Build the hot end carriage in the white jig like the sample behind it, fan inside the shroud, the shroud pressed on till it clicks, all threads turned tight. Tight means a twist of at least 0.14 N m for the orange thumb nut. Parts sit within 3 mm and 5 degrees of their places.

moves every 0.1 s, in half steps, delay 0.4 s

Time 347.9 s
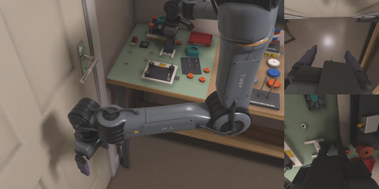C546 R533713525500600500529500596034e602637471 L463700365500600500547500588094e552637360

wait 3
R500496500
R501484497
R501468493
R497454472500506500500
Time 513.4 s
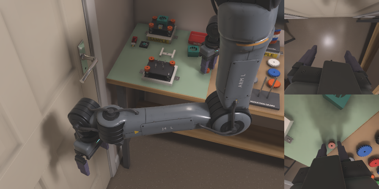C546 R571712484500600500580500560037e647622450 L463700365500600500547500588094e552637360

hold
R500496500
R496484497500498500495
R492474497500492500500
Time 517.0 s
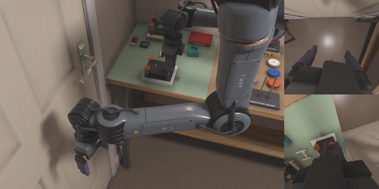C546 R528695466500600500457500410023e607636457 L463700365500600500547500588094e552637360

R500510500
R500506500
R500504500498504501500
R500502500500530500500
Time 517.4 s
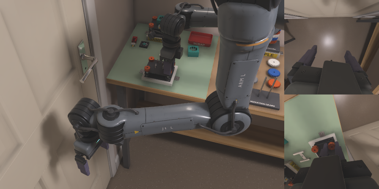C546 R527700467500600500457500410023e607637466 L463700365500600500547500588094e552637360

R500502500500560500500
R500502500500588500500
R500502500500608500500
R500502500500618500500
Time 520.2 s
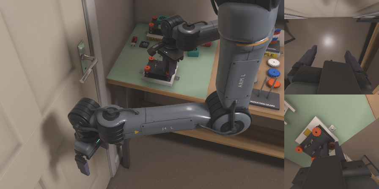C546 R527701467500600500548500412023e606637469 L463700365500600500547500588094e552637360

R500502500500576500500
R500502500500542500500
R500502500500514500500
hold
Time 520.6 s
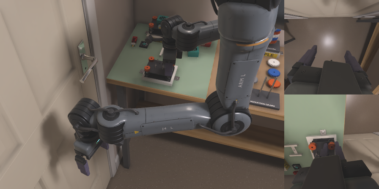C546 R527701467500600500467500406023e606637468 L463700365500600500547500588094e552637360

hold
R500500500
hold
hold
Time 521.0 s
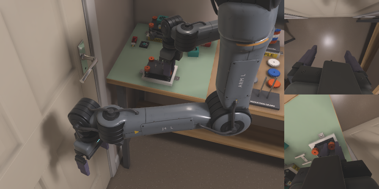C546 R527701467500600500449500414023e605637468 L463700365500600500547500588094e552637360

hold
R500500500500500500510
R500500500500500500508
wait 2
R500500500500488500500
R500500500500460500500
R500500500500432500500
R502500499500406500500
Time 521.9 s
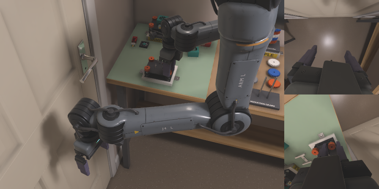C546 R527701467500600500450500414031e605637468 L463700365500600500547500588094e552637360

R502500499500388500500
R500500500500384500500
R500500500498384501500
R500500500498384501500
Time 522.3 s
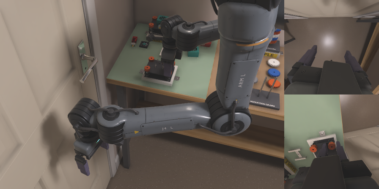C546 R527701467500600500476500403031e607637469 L463700365500600500547500588094e552637360

R500500500500384500500
R500500500500384500500
R500500500498384501500
R500500500498384501500
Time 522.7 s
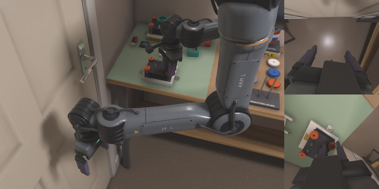C546 R527701467500600500568500426031e613636469 L463700365500600500547500588094e552637360

R500500500500382500500
R498500501500382500500
R500500500500384500500
R499500498500384500500
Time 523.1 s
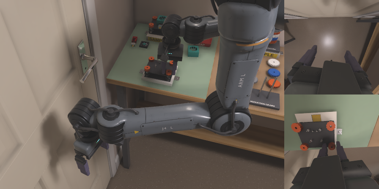C546 R527701467500600500600500506031e616636469 L463700365500600500547500588094e552637360

R500500500500382500500
R500500500498384501500
R500500500499384498500
R499500498499382498500
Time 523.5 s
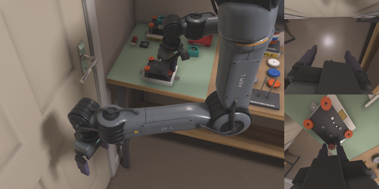C546 R527701467500600500557500582031e617636469 L463700365500600500547500588094e552637360

R500500500500384500500
R502500499500384500500e476504501
R500500500500384500500
R497500499500384500500
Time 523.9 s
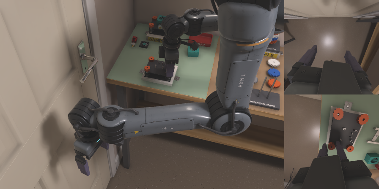C546 R527701467500600500471500596031e615636467 L463700365500600500547500588094e552637360

R500500500500382500500
R501500502499384498500e480502497
R500500500499384498500e490500494
R501502497500382500500e498500496
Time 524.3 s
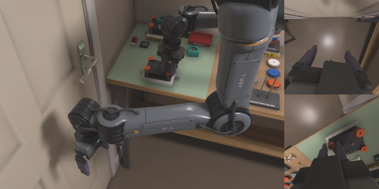C546 R527701467500600500412500548031e611637468 L463700365500600500547500588094e552637360

R500500500500390500500e500502500
R500500500500410500500e500500500
R500500500500436500489
R501500502500468500500
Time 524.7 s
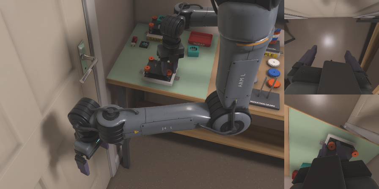C546 R527701467500600500413500451031e607637468 L463700365500600500547500588094e552637360

hold
hold
R500500500500500500500
hold
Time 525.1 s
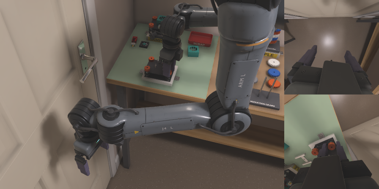C546 R527701467500600500455500410031e606637468 L463700365500600500547500588094e552637360

R500500500500500500495
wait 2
R500500500500530500500
R500500500500562500500
R500502500500590500500
R500502500500608500500
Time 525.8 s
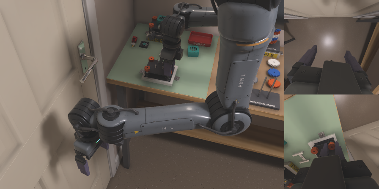C546 R527701467500600500457500410023e606637468 L463700365500600500547500588094e552637360

R500500500500616500500
R499500498500616500500
R499500498500616500500
R499502498500616500500
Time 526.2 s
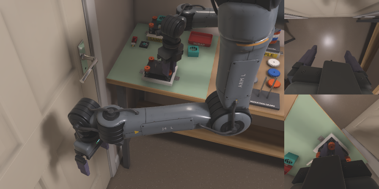C546 R527701467500600500411500454023e610637468 L463700365500600500547500588094e552637360

R500502500500616500500
R500502500500618500500
R500502500500618500500
R500500500500616500500
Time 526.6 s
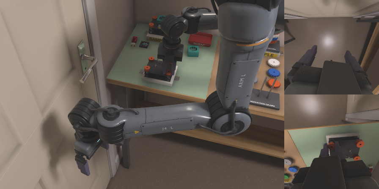C546 R527701467500600500408500540023e615636468 L463700365500600500547500588094e552637360

R500502500500616500500
R500502500500616500500
R498502501500616500500
R498500501500616500500
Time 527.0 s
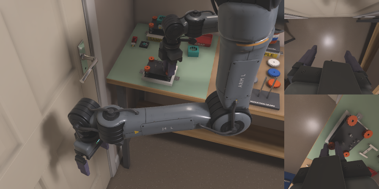C546 R527701467500600500474500597023e617636468 L463700365500600500547500588094e552637360

R498502501500618500500
R498502501500618500500
R500502500500616500500
R500500500500616500500
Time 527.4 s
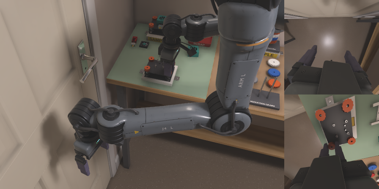C546 R527701467500600500559500581023e616636469 L463700365500600500547500588094e552637360

R500502500500618500500
R498502501502618499500e467504497
R500502500502616499500
R500502500500616500500
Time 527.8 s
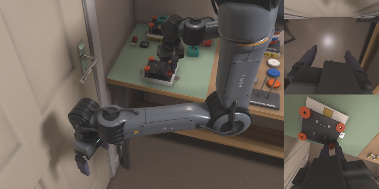C546 R527701467500600500600500504023e613636469 L463700365500600500547500588094e552637360

R500502500500616500500e488502495
R500502500500616500500e499502503
R500502500500618500500e503500501
R500502500500614500500e499498498
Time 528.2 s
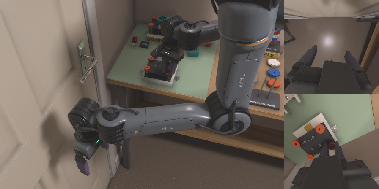C546 R527701467500600500566500424023e607637467 L463700365500600500547500588094e552637360

R500500500500596500500
R500500500500574500510e492500497
R500500500500542500508
hold
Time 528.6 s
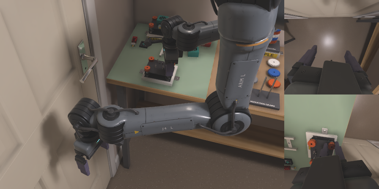C546 R527701467500600500483500401023e607637468 L463700365500600500547500588094e552637360

hold
hold
hold
R500500500500496500500
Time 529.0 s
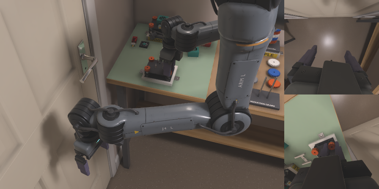C546 R527701467500600500450500414026e605637467 L463700365500600500547500588094e552637360

R500500500500470500500
R500500500500440500500
R500500500500412500500
R500500500500392500500
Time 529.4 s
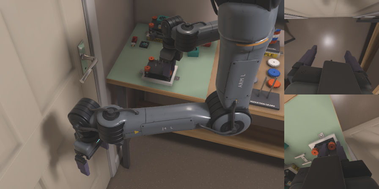C546 R527701467500600500451500413031e606637467 L463700365500600500547500588094e552637360

R500500500500384500500
R502500499500384500500
R499500498498384501500
R500500500498384501500
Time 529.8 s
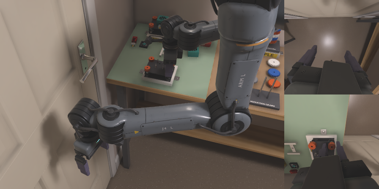C546 R527701467500600500512500401031e610637469 L463700365500600500547500588094e552637360

R500500500500384500500
R500500500500384500500
R500500500500384500500
R500500500498384501500
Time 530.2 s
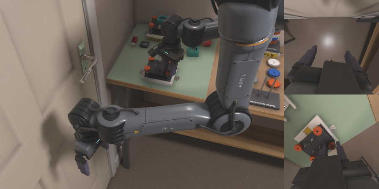C546 R527701467500600500585500447031e614636469 L463700365500600500547500588094e552637360

R500500500498384501500
R499500498500384500500
R500500500500382500500
R501500502500382500500
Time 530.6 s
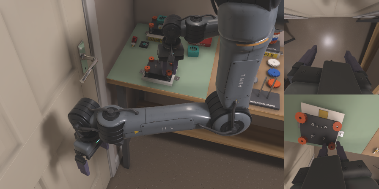C546 R527701467500600500594500533031e617636469 L463700365500600500547500588094e552637360

R500500500500384500500
R499500498500384500500
R499500498500384500500
R500500500500384500500
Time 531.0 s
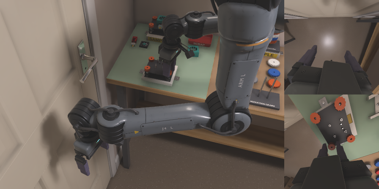C546 R527701467500600500533500594031e617636468 L463700365500600500547500588094e552637360

R498500501499384498500e471504497
R500500500499384498500
R500500500500384500500
R502500499500382500500
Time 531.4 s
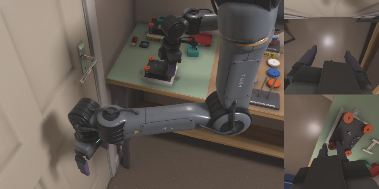C546 R527701467500600500447500585031e614636468 L463700365500600500547500588094e552637360

R500500500500382500500
R498500501500384500500e485502497
R500500500499384498500e500502491
R503500496499386498500e502500495
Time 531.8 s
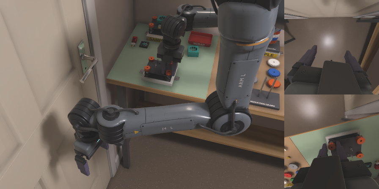C546 R527701467500600500401500512031e608637469 L463700365500600500547500588094e552637360

R500500500500402500500e501500502
R499500503500426500489e503502501
R500500500500458500500
hold
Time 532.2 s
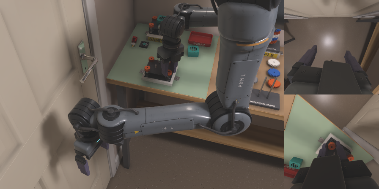C546 R527701467500600500428500431031e606637468 L463700365500600500547500588094e552637360

hold
hold
hold
R500500500500530500495
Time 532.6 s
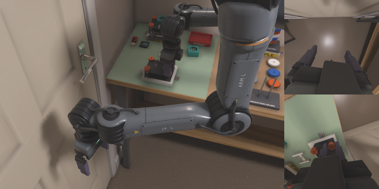C546 R527701467500600500457500410024e607637469 L463700365500600500547500588094e552637360

R500500500500562500500
R500500500500590500500
R500500500500608500500
R500500500500616500500
R500500500500616500500
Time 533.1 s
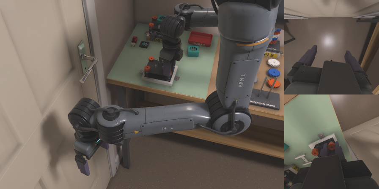C546 R527701467500600500437500422024e608637468 L463700365500600500547500588094e552637360

R500500500500616500500
R500500500500618500500
R500500500500616500500
R500500500500616500500
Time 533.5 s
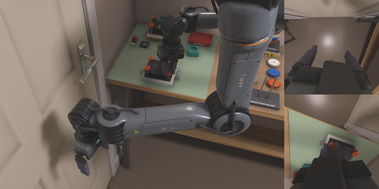C546 R527701467500600500400500496024e613636468 L463700365500600500547500588094e552637360

R500500500500616500500
R500500500500616500500
R500500500500618500500
R500500500500618500500
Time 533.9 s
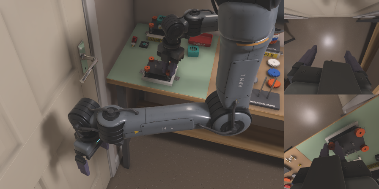C546 R527701467500600500435500576024e617636468 L463700365500600500547500588094e552637360

R500500500500616500500
R500500500500616500500
R500500500500616500500
R500500500500618500500
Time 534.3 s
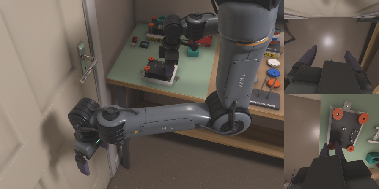C546 R527701467500600500519500598024e617636469 L463700365500600500547500588094e552637360

R500500500500618500500
R500500500500616500500
R500500500500616500500
R500500500500618500500
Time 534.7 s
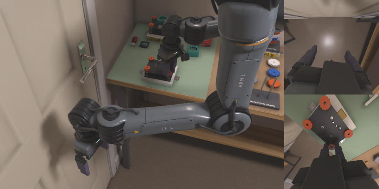C546 R527701467500600500588500547024e615636469 L463700365500600500547500588094e552637360

R498500501500618500500
R498500501500616500500
R500500500500616500500e486502496
R500500500500616500500e500502500
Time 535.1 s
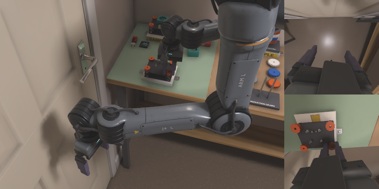C546 R527701467500600500592500460024e610637468 L463700365500600500547500588094e552637360

R500500500500616500500e502500499
R500500500500614500500e499500498
R500500500500598500500e496500497
R500500500500576500510e496500500
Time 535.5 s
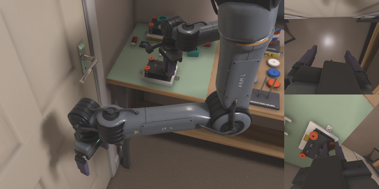C546 R527701467500600500527500404024e607637467 L463700365500600500547500588094e552637360

R500500500500542500507
R500500500500514500500
hold
R500500500500494500500
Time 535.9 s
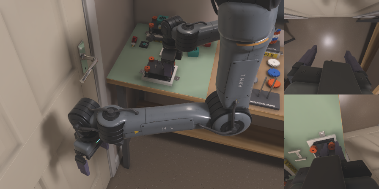C546 R527701467500600500455500411024e606637467 L463700365500600500547500588094e552637360

R500500500500470500500
R500500500500440500500
R501500502500412500500
R501500502500392500500
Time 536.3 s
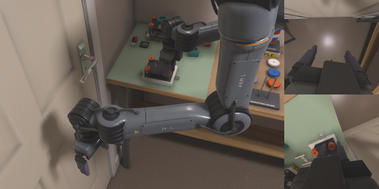C546 R527701467500600500451500413031e606637467 L463700365500600500547500588094e552637360

R500500500500384500500
R500500500500384500500
R499498498498384501500
R500498500498384501500
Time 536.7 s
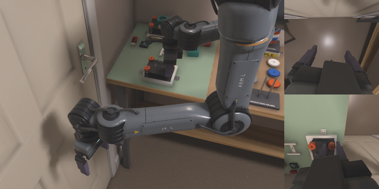C546 R527701467500600500511500401031e610637469 L463700365500600500547500588094e552637360

R500500500500384500500
R500500500500382500500
R500500500498382501500
R502502499498384501500
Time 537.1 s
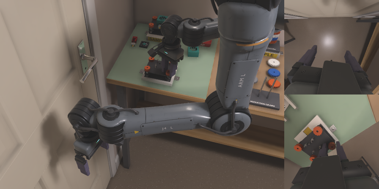C546 R527701467500600500585500447031e614636469 L463700365500600500547500588094e552637360

R500500500500384500500
R498500501500384500500
R498500501500384500500
R501500497500384500500
